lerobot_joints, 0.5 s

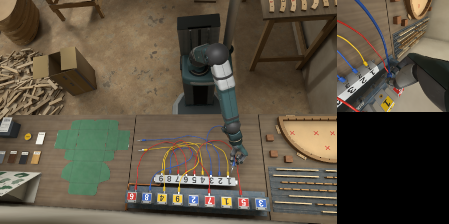R joints -19 31 112 -9 -86, 641 167 196, 71 -39 -59, 18 91 -38, 0, tips 18 37 124, 17 59 127, 7 45 63. Torso joints 700. Base. Camera 811 -19 1388, -37 -14 -92, -2 99 -14
{"j1.pos": -19.1, "j2.pos": 31.1, "j3.pos": 112.2, "j4.pos": -8.7, "j5.pos": -86.2, "grip.pos": 0, "thumb_x.pos": 18.1, "thumb_y.pos": 36.7, "thumb_z.pos": 124.4, "index_x.pos": 17.3, "index_y.pos": 59.3, "index_z.pos": 126.8, "middle_x.pos": 6.7, "middle_y.pos": 44.7, "middle_z.pos": 63.0, "t1.pos": 700.4, "forward.pos": 0.0, "left.pos": 0.0, "turn_left.pos": 0.0}

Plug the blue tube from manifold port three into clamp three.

{"j1.pos": -25.6, "j2.pos": 45.3, "j3.pos": 90.1, "j4.pos": 1.7, "j5.pos": -90.5, "grip.pos": 0, "thumb_x.pos": 18.3, "thumb_y.pos": 57.6, "thumb_z.pos": 116.4, "index_x.pos": 19.7, "index_y.pos": 35.7, "index_z.pos": 117.4, "middle_x.pos": 6.6, "middle_y.pos": 44.7, "middle_z.pos": 62.9, "t1.pos": 700.4, "forward.pos": 0.0, "left.pos": 0.0, "turn_left.pos": 0.0}
